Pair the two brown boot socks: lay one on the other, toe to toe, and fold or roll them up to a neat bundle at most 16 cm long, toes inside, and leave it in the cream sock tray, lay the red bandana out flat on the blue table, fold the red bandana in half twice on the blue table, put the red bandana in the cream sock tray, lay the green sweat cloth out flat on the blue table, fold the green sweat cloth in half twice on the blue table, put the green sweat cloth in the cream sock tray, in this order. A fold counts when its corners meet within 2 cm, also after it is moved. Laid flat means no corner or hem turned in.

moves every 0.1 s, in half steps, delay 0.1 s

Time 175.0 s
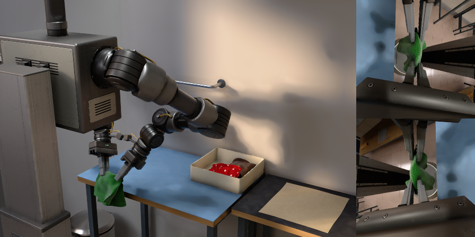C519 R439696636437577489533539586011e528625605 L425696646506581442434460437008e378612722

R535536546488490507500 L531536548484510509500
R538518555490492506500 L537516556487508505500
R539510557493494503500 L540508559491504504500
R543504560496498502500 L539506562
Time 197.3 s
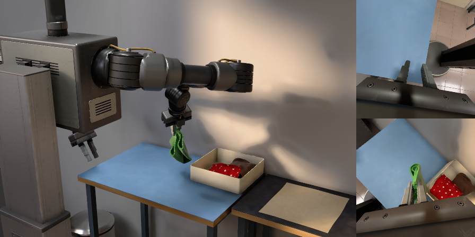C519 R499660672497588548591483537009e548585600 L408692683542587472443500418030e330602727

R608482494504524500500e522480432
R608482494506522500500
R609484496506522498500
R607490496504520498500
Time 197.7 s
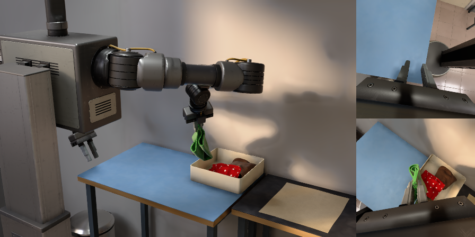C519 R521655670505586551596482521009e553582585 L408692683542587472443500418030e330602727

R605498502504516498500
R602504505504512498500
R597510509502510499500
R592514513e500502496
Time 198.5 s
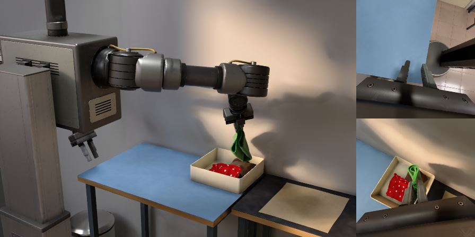C519 R562659673513584552598480507009e554582578 L408693683541587472443500418030e330602727

R504542500496498491500
R472542496496498491500
R458544492496496491500
R457544490494494492500
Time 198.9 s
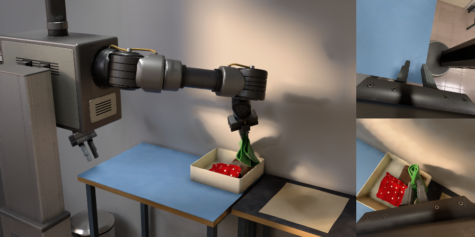C519 R565667674517585550596475509009e553586580 L408692683541587472443500418030e330602727

R459546491494494492500
R460550493494494490500
R460550493494492490500
R460550493494492492500e491522519
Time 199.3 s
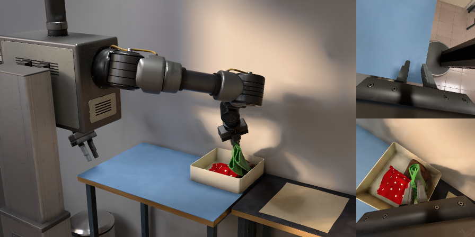C519 R557677672520586547594470515009e552592583 L408692683541587472443501418030e330602727

R460550493492490492500
R464548491492490492500
R465548493492488490500
R464548491492488490500
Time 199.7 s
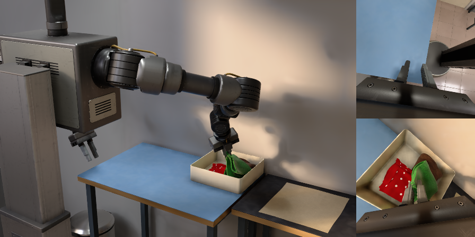C519 R548687671522587544591466523009e550596586 L408692683542587472443501418030e330602727

R465544495492488490500
R468544492492486490500
R472540495492486492500
R476532495493490494500
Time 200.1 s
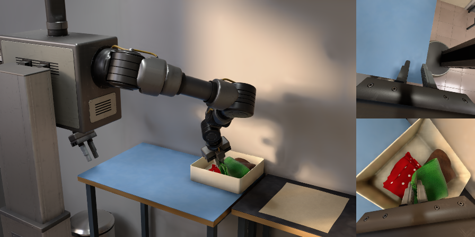C519 R541697669523588541586462533009e547602591 L408692683541587472443500418030e330602727

R486518497497494497500
R495506498e499498507
hold
hold
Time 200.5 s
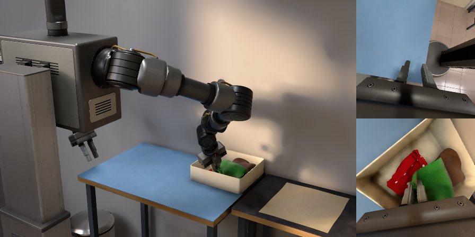C519 R538702669524589540584461538009e545604593 L408692683541587472443501418030e330602727

hold
hold
R500500500500500500537
hold
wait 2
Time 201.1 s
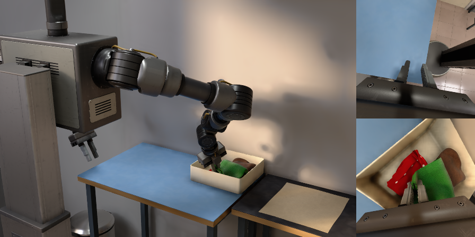C519 R538702669524589540584461538019e545604593 L408692683542587472443501418030e330602727

hold
hold
R499496498
R496484495
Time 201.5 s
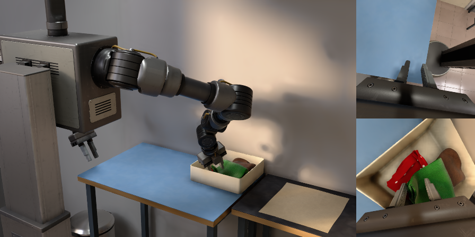C519 R538702669524589540584461538046e545604593 L408692683542587472443501418030e330602727

R491470489
R484456483
R481446480
R477434477
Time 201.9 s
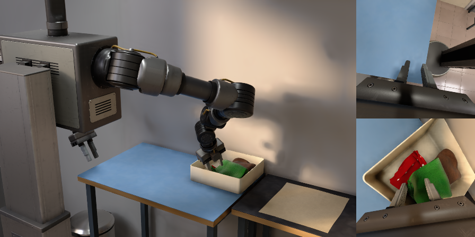C519 R536696667524589540584461538046e547601591 L408692683541587472443500418030e330602727

R471426477498500501500e514456496
R459420491492500506500e507448527
R449422508485500511500e497442560
R445436530477502516500e483448588
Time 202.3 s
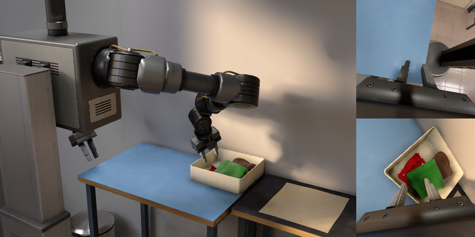C519 R530681662522590538584462539046e550593590 L408692683541587472443501418030e330602727

R445454545469504519500
R447468550467504520500e460460606
R454474545471504519500e459454593
R466482534480502515500e467464566
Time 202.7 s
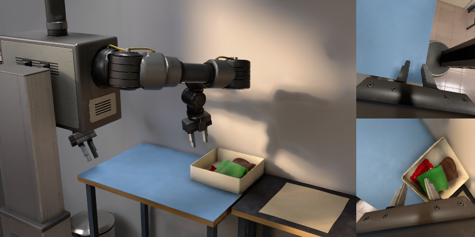C519 R519670670511597520589481543046e544583609 L408692683542587472443500418030e330602727

R477486523487502510500
R489494509492500506500
hold
R500500500500500500500
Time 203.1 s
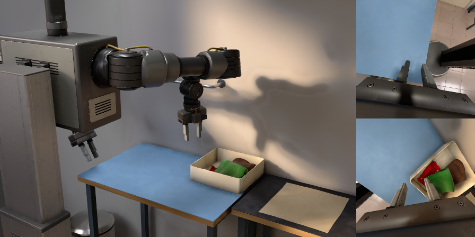C519 R513667676503600509590493543046e539578620 L408692683542587472443501418030e330602727

hold
hold
hold
hold
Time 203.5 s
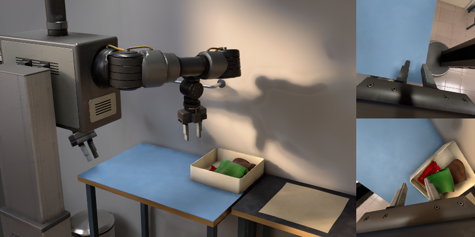C519 R513667676503600509590493543046e539578620 L408692683541587472443500418030e330602727

hold
hold
hold
hold
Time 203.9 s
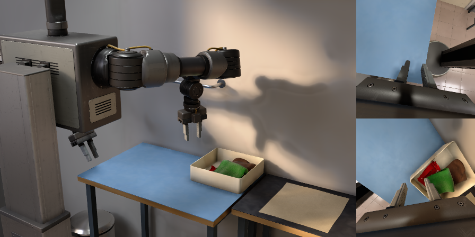C519 R513667676503600509590493543046e539578620 L408692683542587472443500418030e330602727

done
